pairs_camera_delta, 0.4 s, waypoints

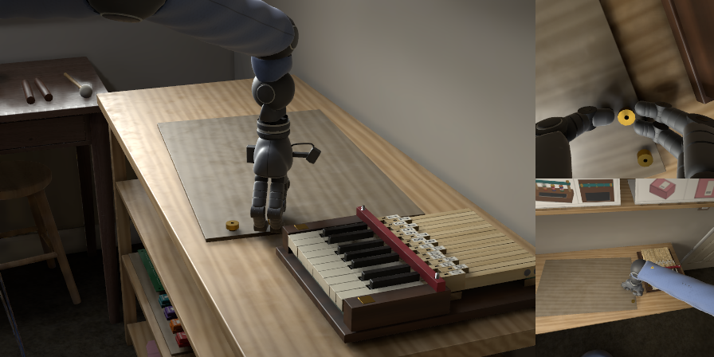R 12 85 1682, 1 93 37, -20 36 -91, 28, tips 0 -26 158, 15 24 160, -15 25 160. Base. Camera 714, -1 -93 -37

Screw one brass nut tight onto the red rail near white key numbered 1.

position x=-1 y=+1 z=+0 rotation rx=+0.1 ry=+0.0 rz=+0.0 grip=-9 thumb thumb_x=+0 thumb_y=+5 thumb_z=+0 index index_x=+0 index_y=-4 index_z=+0 middle middle_x=+0 middle_y=-5 middle_z=+0 | base forward=+0 left=+0 turn_left=+0.0
